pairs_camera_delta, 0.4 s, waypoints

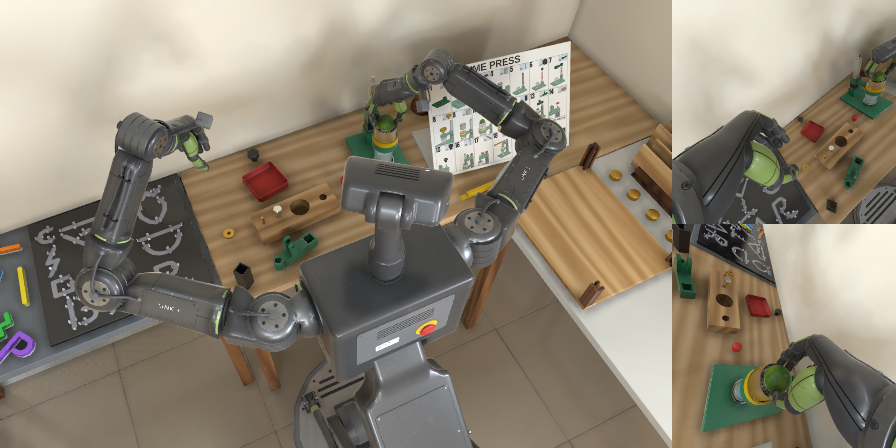R 129 -272 1511, 1 48 87, -98 -15 9, 36, tips 15 20 124, 24 71 125, 6 70 125, -10 43 56, -22 42 51. L -271 -139 1183, 28 50 82, 15 82 -55, 35, tips 16 -21 125, 21 -72 125, 5 -72 125, -13 -72 122, -27 -75 109. Base. Camera 1309, -3 -56 -83

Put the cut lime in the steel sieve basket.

R: position x=+1 y=+1 z=+3 rotation rx=+0.1 ry=-0.1 rz=+0.0 grip=-14 thumb thumb_x=+2 thumb_y=+19 thumb_z=-5 index index_x=-1 index_y=-10 index_z=-2 middle middle_x=+0 middle_y=-10 middle_z=-3 ring ring_x=+0 ring_y=+0 ring_z=+0 little little_x=+1 little_y=-1 little_z=+0 | L: position x=+0 y=+0 z=+0 rotation rx=+0.0 ry=+0.1 rz=+0.0 grip=+1 thumb thumb_x=+0 thumb_y=+0 thumb_z=+0 index index_x=+0 index_y=-1 index_z=+0 middle middle_x=+0 middle_y=+0 middle_z=+0 ring ring_x=+0 ring_y=+0 ring_z=+0 little little_x=+0 little_y=+0 little_z=+0 | base forward=+0 left=-1 turn_left=+0.0
